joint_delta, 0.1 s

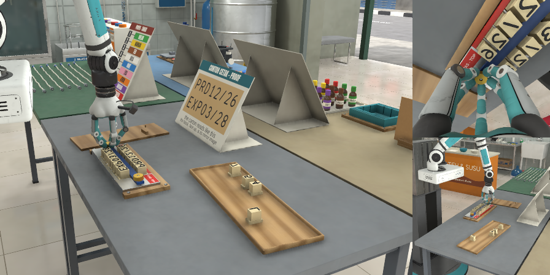R joints -43 41 122 0 17 -129, 366 286 44, 0 0 -100, -99 16 0, 23, tips 0 -19 147, 18 -6 147, 12 15 147, -11 16 147, -19 -6 146. Torso joints 766. Base. Camera 197 -1053 530, 33 88 -34, 94 -34 0

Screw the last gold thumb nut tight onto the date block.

R500500500503501752483t500519487i475508481m483478480r516477481l528508481
